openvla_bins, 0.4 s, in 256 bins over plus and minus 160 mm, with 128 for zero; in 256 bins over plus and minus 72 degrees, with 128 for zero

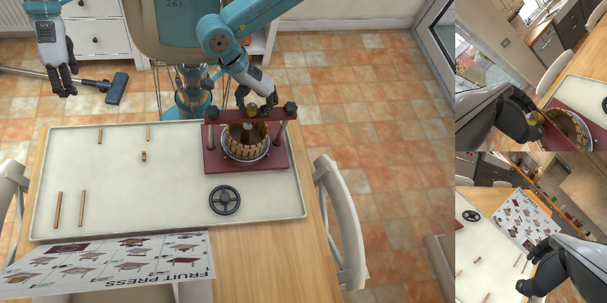R -342 -157 713, -6 48 87, 10 88 -47, 44, tips 15 17 124, 21 76 125, 4 77 125. L 63 -107 809, -7 49 87, -99 -16 1, 34, tips 15 -22 124, 21 -71 126, 4 -72 125. Base. Camera 860, 6 -48 -88

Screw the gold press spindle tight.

128 128 128 128 128 128 118 128 128 128 128 128 128 128 128 128 128 127 128 131 108 93 91 128 128 128 128 128 128 128 128 128 128 128 128
